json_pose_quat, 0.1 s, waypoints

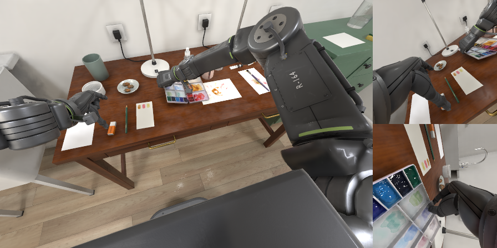R 670 -74 44, 58 0 -82, 8 100 5, 0, tips 12 33 104, 13 49 105, 6 37 56, -8 34 51, -18 33 46. L 463 139 170, 24 -23 -94, -96 7 -26, 61, tips 13 11 103, 13 -88 104, 5 -37 62, -9 -34 56, -18 -33 50. Camera 122 -20 509, 54 -16 -83, -29 -96 0
{"right": {"position": [0.670, -0.074, 0.044], "rotation": [0.303, 0.045, 0.952, 0.013], "gripper": 0.000, "thumb": [0.012, 0.033, 0.104], "index": [0.013, 0.049, 0.105], "middle": [0.006, 0.037, 0.056], "ring": [-0.008, 0.034, 0.051], "little": [-0.018, 0.033, 0.046]}, "left": {"position": [0.463, 0.139, 0.170], "rotation": [0.012, -0.661, 0.732, -0.166], "gripper": 0.061, "thumb": [0.013, 0.011, 0.103], "index": [0.013, -0.088, 0.104], "middle": [0.005, -0.037, 0.062], "ring": [-0.009, -0.034, 0.056], "little": [-0.018, -0.033, 0.050]}}

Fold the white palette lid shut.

{"right": {"position": [0.669, -0.097, 0.083], "rotation": [0.303, 0.081, 0.941, 0.127], "thumb": [0.013, 0.041, 0.101], "index": [0.014, 0.041, 0.103], "ring": [-0.008, 0.035, 0.049], "little": [-0.018, 0.034, 0.044]}, "left": {"position": [0.463, 0.138, 0.170], "rotation": [0.016, -0.662, 0.732, -0.162], "gripper": 0.060, "thumb": [0.012, 0.011, 0.103], "index": [0.013, -0.089, 0.103], "ring": [-0.009, -0.033, 0.056], "little": [-0.017, -0.033, 0.050]}}
